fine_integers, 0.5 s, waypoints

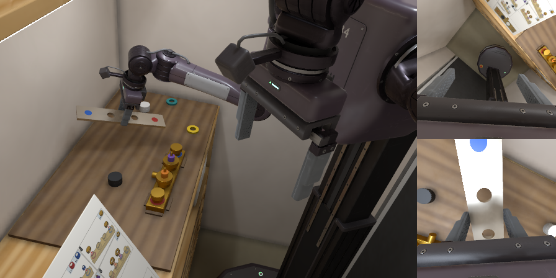R 458 -440 155, 24 -14 -96, -2 -99 14, 57. L 355 229 532, 0 0 -100, 19 -98 0, 110. Base. Camera 564 512 809, -31 -73 -61, -94 31 11
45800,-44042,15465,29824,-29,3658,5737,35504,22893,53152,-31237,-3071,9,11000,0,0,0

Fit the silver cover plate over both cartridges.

42166,-37715,16872,28535,-12263,4432,4860,35390,22948,53177,-31246,-3073,-5,11000,1,-1,-2
